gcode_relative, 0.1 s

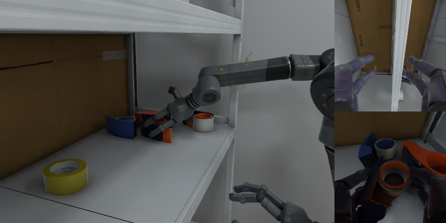R 894 -332 1012, 79 -10 -60, -13 -99 -1, 93, tips 22 -54 176, 22 58 176, -22 57 176, -22 -59 175. L 528 -25 909, 99 -11 0, 0 0 100, 85, tips 22 53 176, 22 -52 176, -22 -52 176, -22 52 176. Camera 449 646 1359, 37 -89 -26, -92 -38 0

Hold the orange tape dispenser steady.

T1 G91 G1 X-8.5 Y0.7 Z4.1 A0.0 B0.0 C0.0 S77.5
T1 M100 (index) 0.0 -1.1 -0.4
T1 M100 (middle) 0.0 -1.0 -0.4
T1 M100 (ring) 0.0 1.6 0.1
T2 G91 G1 X0.6 Y-9.9 Z-0.2 A0.0 B0.0 C0.0 S85.7
